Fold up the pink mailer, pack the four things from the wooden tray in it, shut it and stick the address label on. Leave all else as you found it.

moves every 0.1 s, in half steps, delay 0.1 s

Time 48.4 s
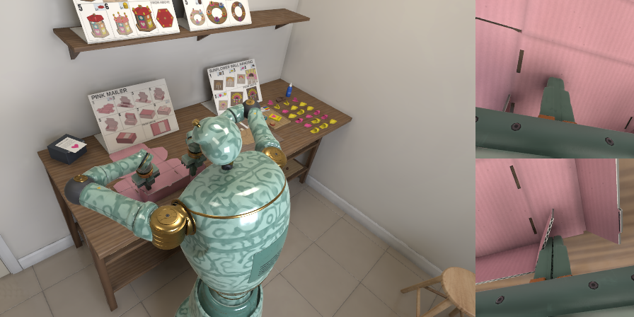C540 R477747506497600504577500564000e535669542 L429756483500598521568485572000e399684408

R526506504498560503500
R528508506499562502500 L507506500
R528508506497562500500 L512506501
R526510504497562500500 L514506501
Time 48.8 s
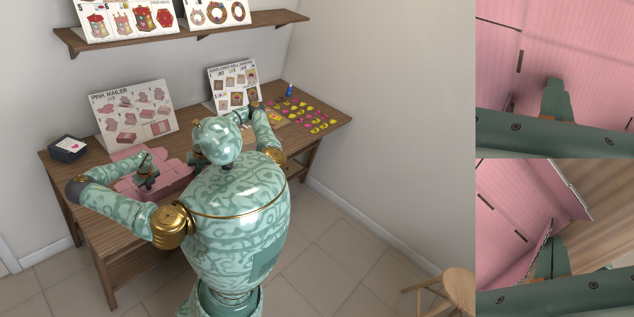C540 R482747506496600504597503525000e541672544 L430756483499598521568485572000e399684408

R526508504499562502500 L514506501
R526504502499560502500 L514506501
R526504502498556503500 L516506499
R526504502499542502500 L517506500
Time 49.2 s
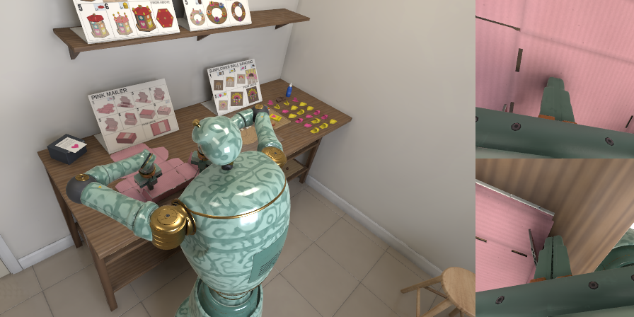C540 R488749507497600504598504480000e547676545 L432756483499598521568485572000e400684409

R526502499499528502500 L520506500
R525502496 L522506501
R525502496500504500500 L524506500
R527500497 L526506502
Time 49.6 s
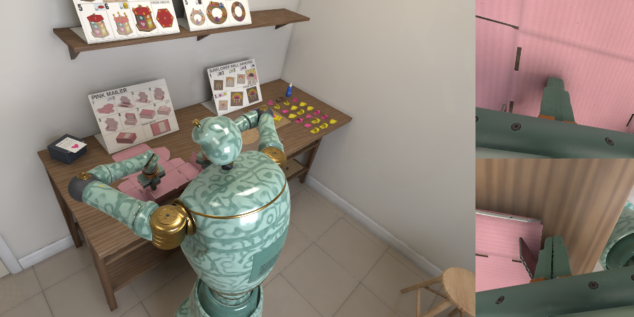C540 R494750507496600504593506463000e552678546 L435756484499598521568485572000e400684411

R527500497 L526506502
R525500496 L526506502
R525500496 L524504500
R520500497 L513494499
